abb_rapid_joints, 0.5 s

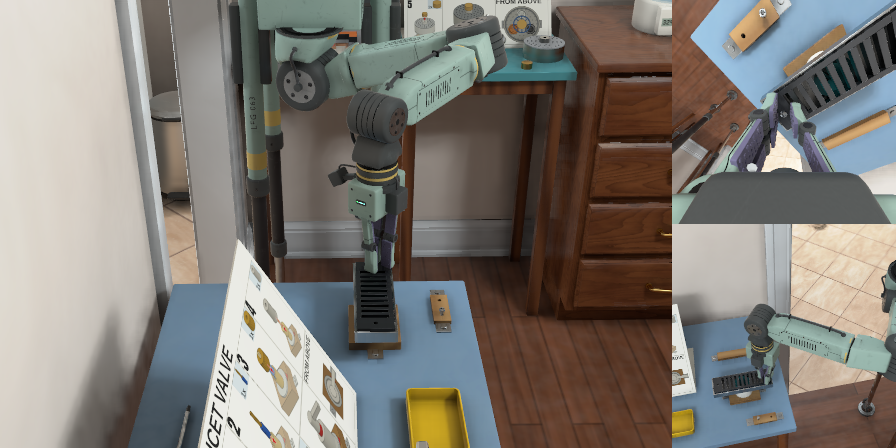R joints -70 108 87 103 -109 -89 -90, 694 140 910, 0 0 -100, 84 -54 0, 16. Torso joints 618. Base. Camera 1890 156 1674, -86 -6 -51, -6 100 -1
MoveAbsJ [-70.1,108.4,86.8,102.9,-108.7,-89.1,-90.3], vmax, fine, tool0;
g_MoveTo 15.6;
Set_torso [617.9];
Set_base [0.0,0.0,0.0];

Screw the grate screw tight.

MoveAbsJ [-71.3,109.0,86.7,104.4,-109.2,-88.4,-149.9], vmax, fine, tool0;
Set_base [-0.1,-0.1,0.0];
